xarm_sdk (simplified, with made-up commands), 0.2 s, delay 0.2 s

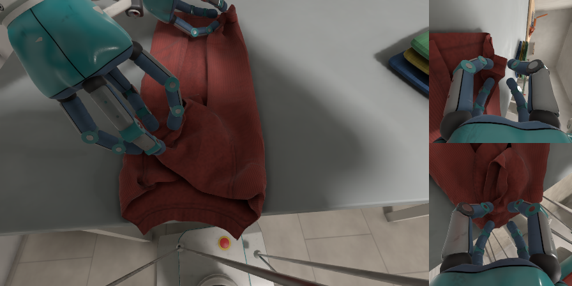R 269 43 54, -32 -38 -87, -88 -24 42, 35, tips 0 -24 123, 24 0 123, 0 24 123, -24 0 123. L 533 -65 46, 1 -94 -35, 64 -27 72, 34, tips 0 24 123, 24 0 123, 0 -24 123, -24 0 123. Base. Head -8 60. Camera 143 -9 236, 49 -7 -87, -14 -99 0
right.set_servo_cartesian([269.5, 43.0, 53.8, 154.2, -14.7, -68.0])
right.set_gripper_position(235)
right.move_thumb(0.0, -23.9, 123.1)
right.move_index(23.8, 0.0, 123.2)
right.move_middle(0.0, 24.4, 123.0)
right.move_ring(-23.6, 0.0, 123.3)
left.set_servo_cartesian([533.3, -65.5, 45.5, 115.9, 36.4, 16.4])
left.set_gripper_position(230)
left.move_thumb(0.0, 23.7, 123.4)
left.move_index(24.0, 0.0, 123.4)
left.move_middle(0.0, -23.9, 123.3)
left.move_ring(-23.7, 0.0, 123.1)
base.move(0.0, 0.0, 0.0)
head.move(-7.9, 60.1)

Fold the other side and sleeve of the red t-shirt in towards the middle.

right.set_servo_cartesian([270.4, 43.6, 60.5, 157.1, -12.9, -68.0])
right.set_gripper_position(233)
right.move_thumb(0.0, -24.4, 123.1)
right.move_index(24.0, 0.0, 123.4)
right.move_middle(0.0, 24.2, 123.3)
right.move_ring(-24.0, 0.0, 123.4)
left.set_servo_cartesian([534.3, -55.3, 47.8, 118.3, 34.7, 18.3])
left.set_gripper_position(231)
left.move_thumb(0.0, 24.4, 123.2)
left.move_index(23.9, 0.0, 123.5)
left.move_middle(0.0, -24.4, 123.4)
left.move_ring(-24.2, 0.0, 123.3)
head.move(-7.8, 59.9)
